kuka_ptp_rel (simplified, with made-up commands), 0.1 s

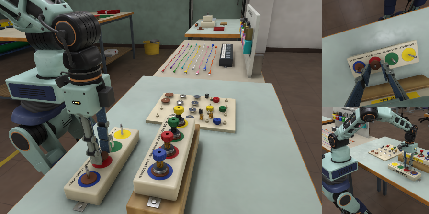R joints 88 50 64 105 -52 60 -4, 386 -327 932, 0 0 -100, -1 100 0, 35. Torso joints 369. Base. Camera 661 -720 1277, -26 85 -46, 96 27 -3

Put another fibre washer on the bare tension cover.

PTP_REL {A1 -0.17, A2 0.22, A3 -0.35, A4 0.11, A5 -0.28, A6 -0.36, A7 0.16}
GRIP(29.1)
